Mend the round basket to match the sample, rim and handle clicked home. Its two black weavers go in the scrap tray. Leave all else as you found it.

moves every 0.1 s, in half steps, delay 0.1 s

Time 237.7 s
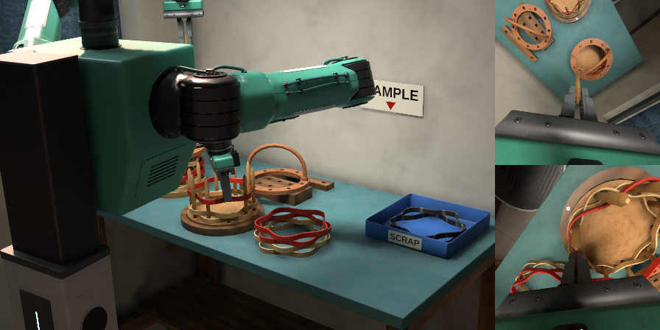C518 R480665669510599501480501598003e552582626 L453578756500600500400500502009e367536721

R501514497
R499504498
hold
hold
R501498497500500500511
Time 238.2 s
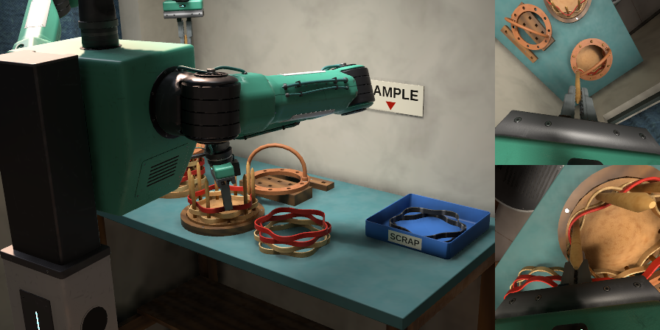C518 R480670669510599502480500598003e552585626 L453578756500600500400500502009e367536721

hold
hold
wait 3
L503500492
L507508471
R498494496 L514518446
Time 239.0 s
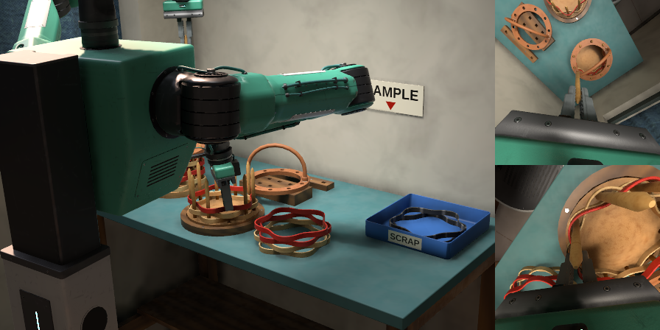C518 R480670669510599502480500598014e552585626 L453579756500600500400500502009e367536721

R498470496 L522526424
R501442497 L528530410500498500500
R502426499e506450498 L527532404
R499422498 L529534403
R499420498 L527536404e526494500
